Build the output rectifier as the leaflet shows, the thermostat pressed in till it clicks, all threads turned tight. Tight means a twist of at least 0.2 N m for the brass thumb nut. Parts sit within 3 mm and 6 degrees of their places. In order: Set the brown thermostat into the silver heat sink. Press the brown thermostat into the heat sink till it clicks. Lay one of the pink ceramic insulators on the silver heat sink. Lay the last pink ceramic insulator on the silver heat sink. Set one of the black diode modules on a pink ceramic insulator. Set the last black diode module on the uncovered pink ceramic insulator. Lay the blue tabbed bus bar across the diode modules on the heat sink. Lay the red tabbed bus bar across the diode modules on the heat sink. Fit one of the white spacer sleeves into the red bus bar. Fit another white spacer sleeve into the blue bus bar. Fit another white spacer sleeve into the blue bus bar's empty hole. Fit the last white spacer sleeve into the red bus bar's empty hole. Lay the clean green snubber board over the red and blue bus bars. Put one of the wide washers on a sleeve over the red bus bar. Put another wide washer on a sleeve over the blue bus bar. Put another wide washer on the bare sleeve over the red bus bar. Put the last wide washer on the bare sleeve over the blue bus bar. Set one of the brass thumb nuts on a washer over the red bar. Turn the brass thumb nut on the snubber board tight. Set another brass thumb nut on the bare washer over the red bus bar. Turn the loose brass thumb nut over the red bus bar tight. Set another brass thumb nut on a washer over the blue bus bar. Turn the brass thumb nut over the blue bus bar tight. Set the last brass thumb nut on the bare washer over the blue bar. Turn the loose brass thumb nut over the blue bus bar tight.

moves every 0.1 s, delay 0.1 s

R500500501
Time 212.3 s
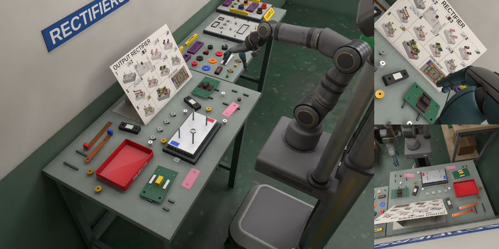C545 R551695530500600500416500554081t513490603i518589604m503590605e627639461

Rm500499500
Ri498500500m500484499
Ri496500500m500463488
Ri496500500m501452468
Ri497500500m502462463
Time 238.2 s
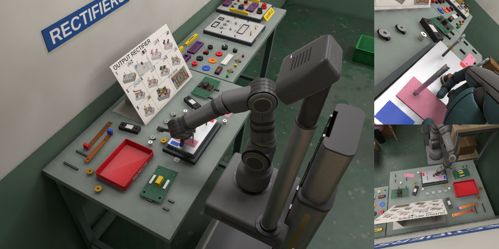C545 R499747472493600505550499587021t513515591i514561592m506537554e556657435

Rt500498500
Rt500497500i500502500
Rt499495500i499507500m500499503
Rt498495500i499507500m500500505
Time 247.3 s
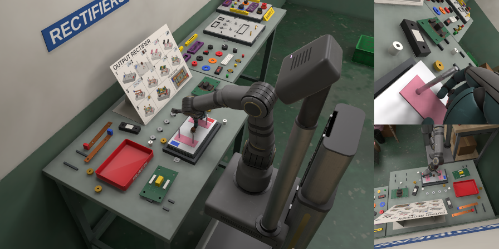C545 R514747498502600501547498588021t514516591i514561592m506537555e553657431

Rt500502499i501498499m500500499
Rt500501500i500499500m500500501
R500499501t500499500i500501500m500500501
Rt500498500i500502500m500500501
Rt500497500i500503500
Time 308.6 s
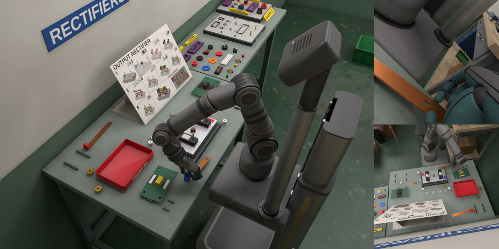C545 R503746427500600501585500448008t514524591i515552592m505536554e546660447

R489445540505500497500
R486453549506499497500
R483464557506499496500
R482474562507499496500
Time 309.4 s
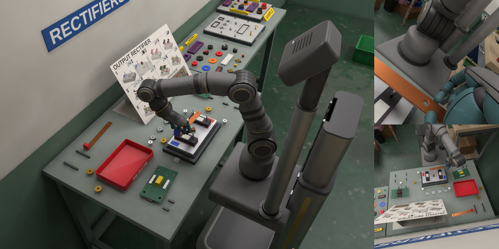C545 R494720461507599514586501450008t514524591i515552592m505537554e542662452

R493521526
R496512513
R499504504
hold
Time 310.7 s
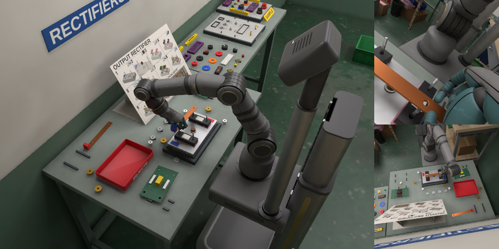C545 R491728472509598518587501450008t514524591i515552592m505537554e536665454

R500505501
R500505501
hold
hold
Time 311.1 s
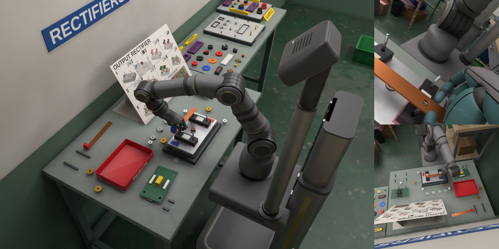C545 R491730472509598518587501450008t514524591i515552592m505537554e535665454

hold
R501506501
R501512501
R500518501
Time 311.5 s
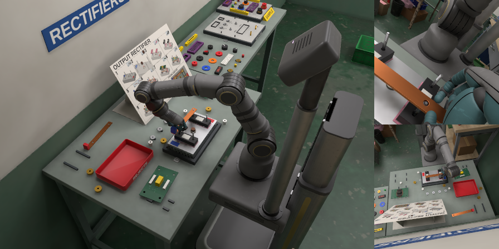C545 R491731472509598518587502450008t514524591i515552592m505537554e535665454

R500520500500499501500
R500518500
R500516501
hold
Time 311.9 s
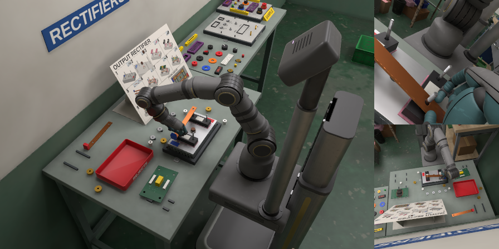C545 R491738472508598518587502451008t515524591i515552592m505537554e534666454

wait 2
R500500501
hold
R500499501
R500495501
R500491501
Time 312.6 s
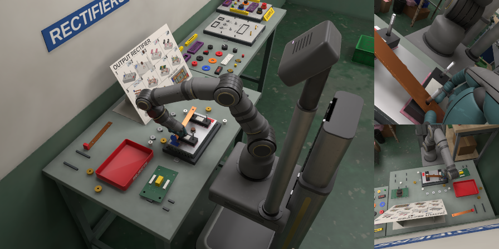C545 R491740472508598518587502451008t515524591i515552592m505537554e533667454

R500487501
R500486501499501500500
R500486501
R500487501
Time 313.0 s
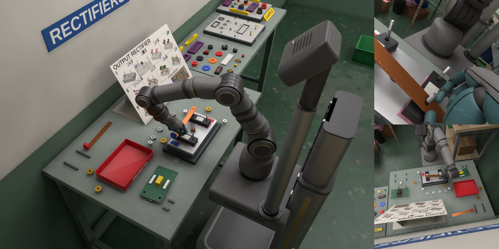C545 R491736472507598518587502451008t515524591i515552592m505537554e534666454

R500487501
R500488500500500499500i500496499m500501499
R501492501t500502500i500498500
Rt499499503i500499503m500499509
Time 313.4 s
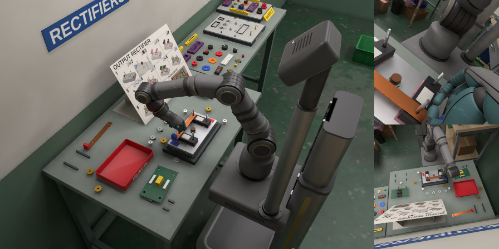C545 R491732473508598518587502450000t515531588i516546589m505537553e535665454

R500498501t499501502i500498502
Rt499503502i500498502
Rt500504500i500497500
Rt500500501i500502500
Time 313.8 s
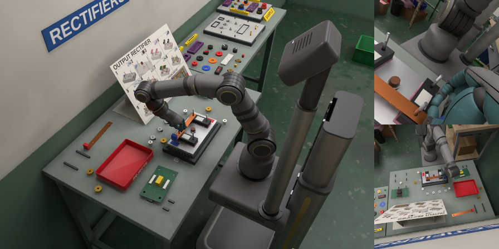C545 R491731473509598518587501450000t514532590i516544592m505536561e535665454

Rt500493500i499509500
Rt499487500i498515500
Rt499486500i498515500
hold
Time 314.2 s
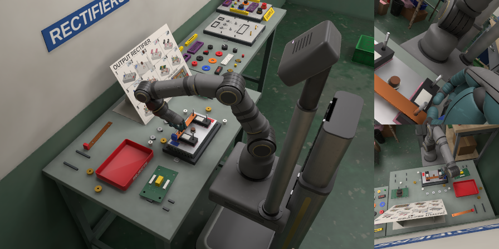C545 R491731473509598518587501450000t514530591i516548592m505536562e535665454

hold
hold
hold
R500499501
R489496505499512501500
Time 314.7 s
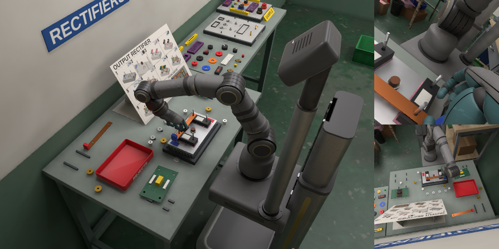C545 R491731473509598518587501450018t513518591i514561592m505536562e535665454

R474492511499529502500
R458492518499545503500
R449495523499555504500
R445498525499560504500
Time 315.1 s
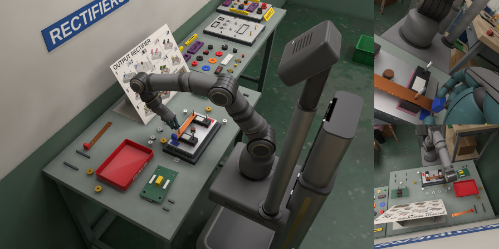C545 R482728476512598514565503424018t513518591i514561592m505536562e530669458

R444500526499562505500
R444502526500563505500
R444504526501563505500
R444505525502563504500
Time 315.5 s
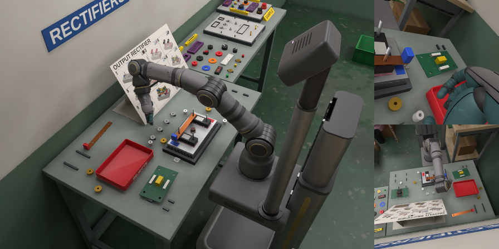C545 R463729484513599504498505400018t513518591i514561592m505536562e522680468

R444506525503563504500
R444508525503564504500
R444509526504564504500e493502490
R444512526505564503500
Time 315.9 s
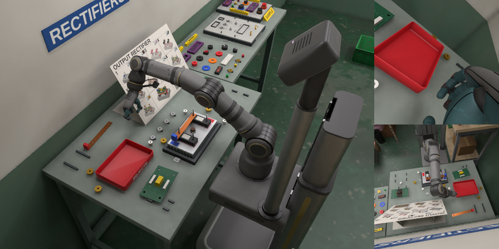C545 R444731493511599499431507428018t513518591i514561592m505536562e520684471

R443514526505563501500
R448517524505558501500
R454521522504552501500
R460524519504546501500
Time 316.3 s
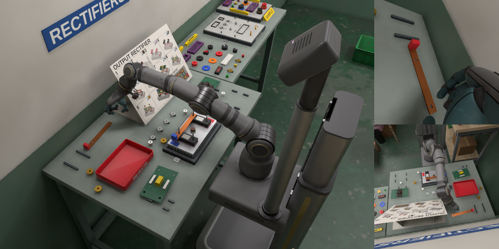C545 R426737501510599497401509492018t513518591i514561592m505536562e515689468

R473532512503539500500
R489540505503533500500
R500534501502522500500
hold
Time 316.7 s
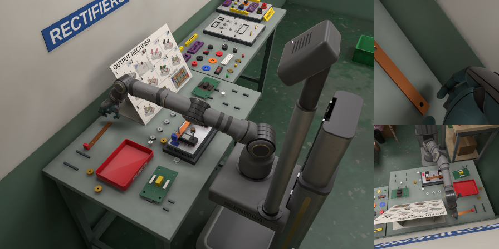C545 R417748505509600496407510537018t513518591i514561592m505536562e509700465

hold
hold
hold
R502508501
R503516502
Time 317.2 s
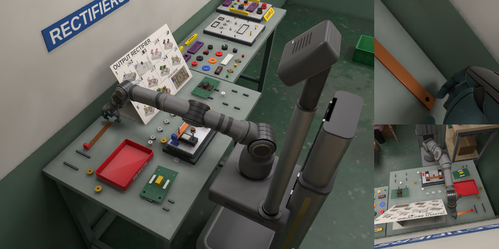C545 R418751505508600496410509542018t513518591i514561592m505536562e508699461

R503519502
R501515502
R501509501
hold
